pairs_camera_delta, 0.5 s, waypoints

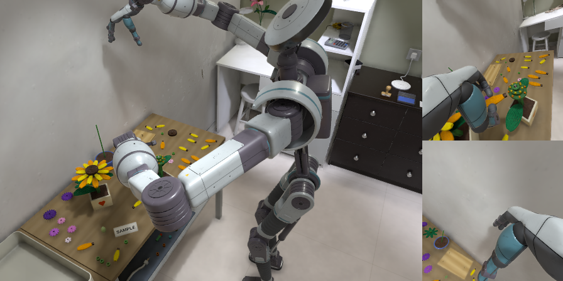R -393 -458 1540, 0 77 64, -95 -20 24, 119, tips 21 -14 152, 30 130 154, 6 130 155. L -314 92 1518, 11 72 69, 32 63 -71, 9, tips 24 -36 133, 26 -77 136, 8 -54 88. Base. Camera 1271, 0 -77 -64

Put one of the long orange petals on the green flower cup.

R: position x=+0 y=+0 z=+0 rotation rx=+0.1 ry=+0.1 rz=+0.1 thumb thumb_x=+0 thumb_y=+0 thumb_z=+0 index index_x=+0 index_y=+0 index_z=+0 | L: position x=+5 y=-7 z=+32 rotation rx=-0.2 ry=+5.4 rz=+4.4 grip=-2 thumb thumb_x=+0 thumb_y=-1 thumb_z=-1 index index_x=+0 index_y=+1 index_z=+0 middle middle_x=+0 middle_y=+0 middle_z=+0 | base forward=+0 left=+0 turn_left=+0.0
